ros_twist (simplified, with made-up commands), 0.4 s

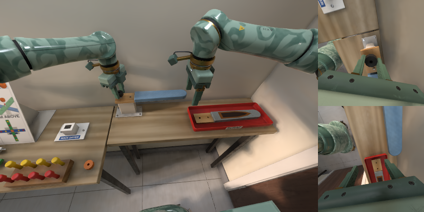R 488 -186 982, 0 0 -100, 100 -7 0, 76. L 607 107 920, 0 -1 -100, 87 -50 0, 32. Base. Camera 177 -12 1291, 66 -10 -75, -15 -99 0

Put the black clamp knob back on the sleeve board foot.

right_twist: {linear: {x: 0.000, y: 0.000, z: 0.000}, angular: {x: 0.00, y: 0.00, z: 0.00}}
right_gripper: {position: 0.076}
left_twist: {linear: {x: -0.001, y: 0.000, z: -0.018}, angular: {x: 0.00, y: 0.00, z: 0.00}}
left_gripper: {position: 0.022}
cmd_vel: {linear: {x: 0.000, y: 0.000}, angular: {z: 0.000}}
